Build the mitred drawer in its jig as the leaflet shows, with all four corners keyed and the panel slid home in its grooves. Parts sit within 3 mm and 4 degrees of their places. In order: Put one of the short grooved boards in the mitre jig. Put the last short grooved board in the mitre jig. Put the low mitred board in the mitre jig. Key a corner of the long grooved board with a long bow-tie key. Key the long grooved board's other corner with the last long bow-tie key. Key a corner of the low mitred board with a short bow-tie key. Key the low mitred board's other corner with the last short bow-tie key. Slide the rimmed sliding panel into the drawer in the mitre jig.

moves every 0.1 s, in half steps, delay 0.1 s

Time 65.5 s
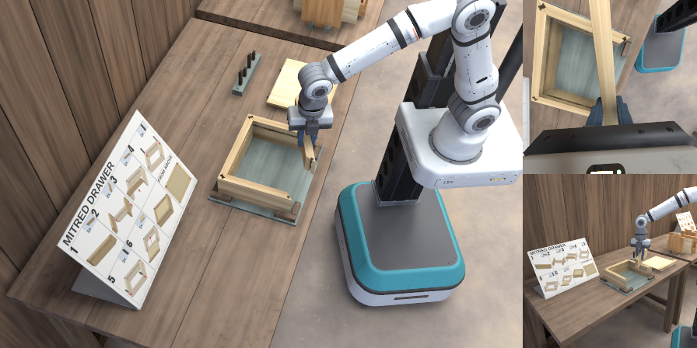C554 R535778477500600500600500500022e616681500

R499490463500550500500
R499506461500538500500
R499528463500526500500
R499562477500514500500
R501592489500508500500
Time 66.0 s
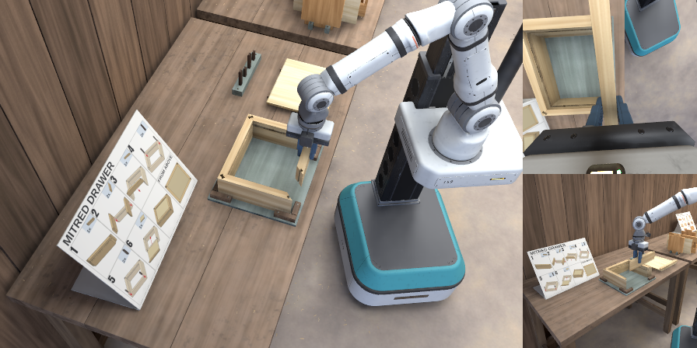C554 R534783469500600500595500470022e613683496

R501608498
R500604500
R502582501
R502556501
R502528501
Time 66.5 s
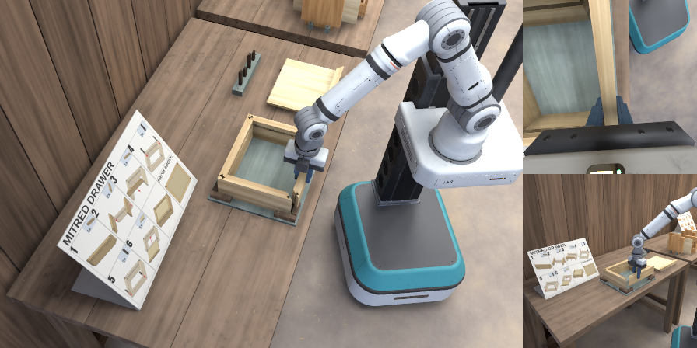C554 R534806468500600500595500468022e603689492

hold
hold
hold
hold
R489504503
R480508507502500501500
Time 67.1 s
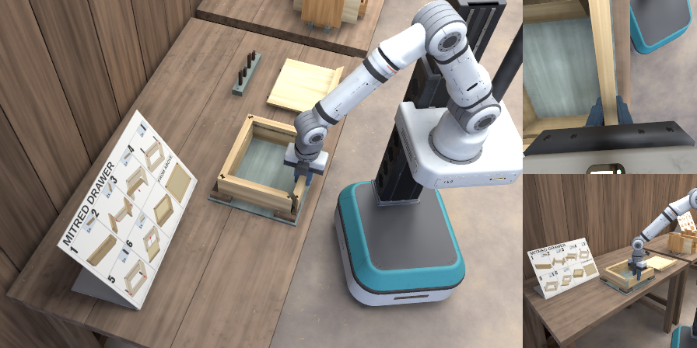C554 R534809468500600500595500469022e601691492

R478514507
R486516504
R495516502
R499516502
R500518500
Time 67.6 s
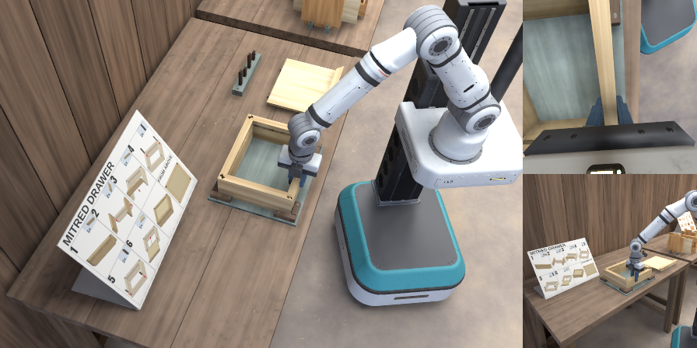C554 R531813470499600500595501469022e597693491

R500518500
R500510500
R500502500
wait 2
R500500500500500500510
R500500500500500500508
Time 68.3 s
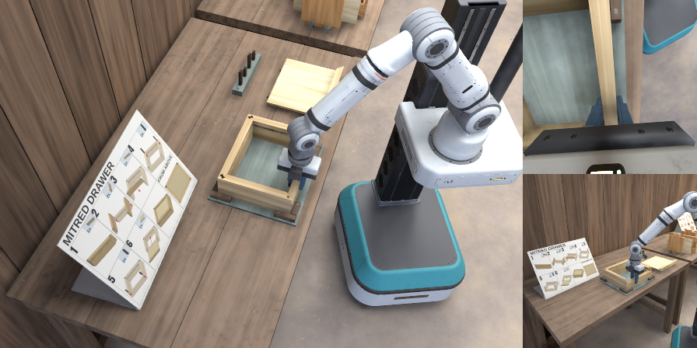C554 R530816470499600500595501469022e596694491

hold
hold
hold
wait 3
R500472500
R499444502
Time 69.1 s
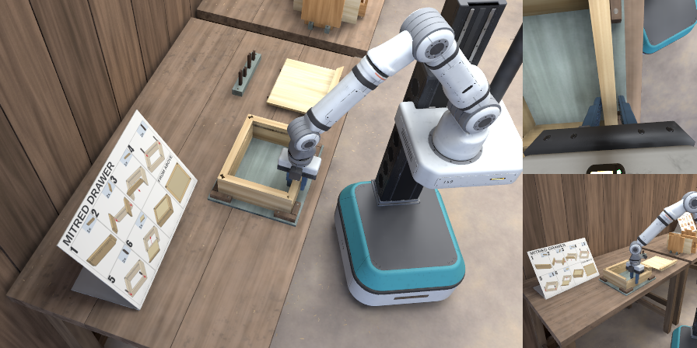C554 R531815470499600500595501469030e597694491

R497422510499496502500
R490422522500490500500
R479444552500478500500
R466472584500466500500
R457492604500456500500
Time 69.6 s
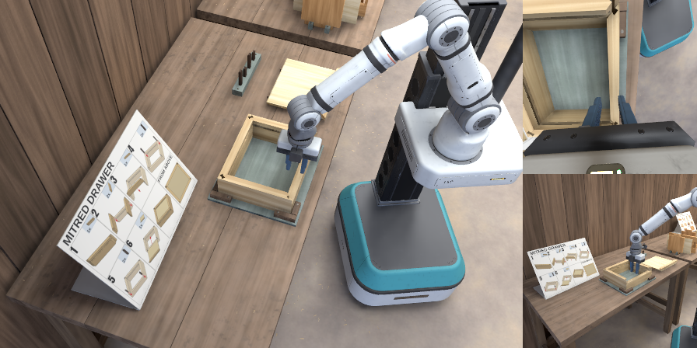C554 R527799477499600500598501480030e602689498

R455498610500452500500
R455498612500452500500
R454498614500454500500
R455498612502454501500
R455500612502452501500
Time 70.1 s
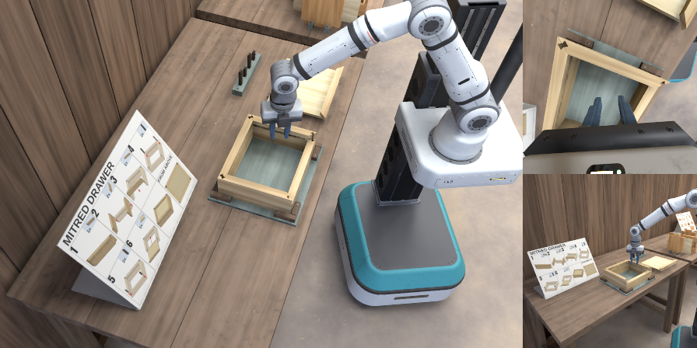C554 R515798507499600499598501522030e595693510

R455498612502452501500
R455498612502452501500
R455498612500452500500
R454498611500452500500
R454498611502452501500
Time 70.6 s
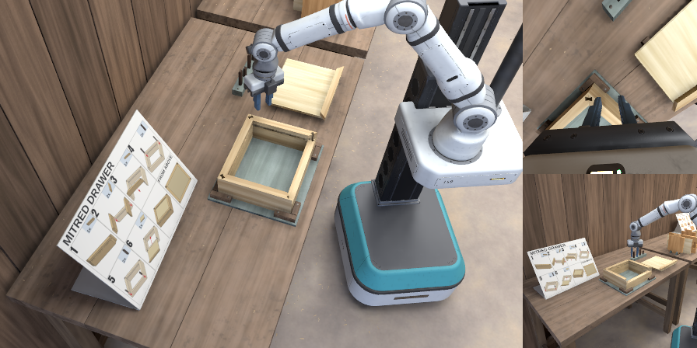C554 R505797534500600499581501558030e588699521

R455498612502452501500
R455498612502452501500
R455500610502454501500
R460500599502458501500
R467502582502466501500
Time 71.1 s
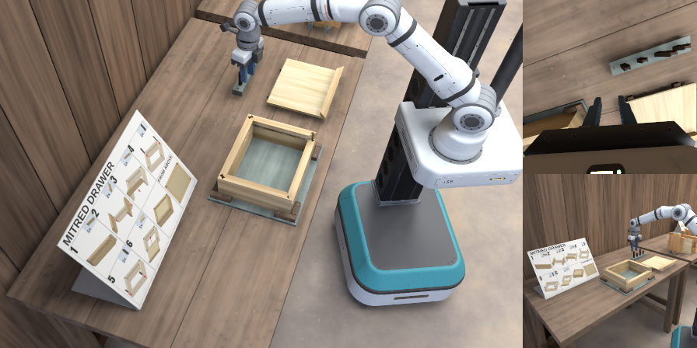C554 R491796566500600500546500589030e576718538

R478514554500478500500
R488524527500488500500
R494520511502494501500
hold
hold
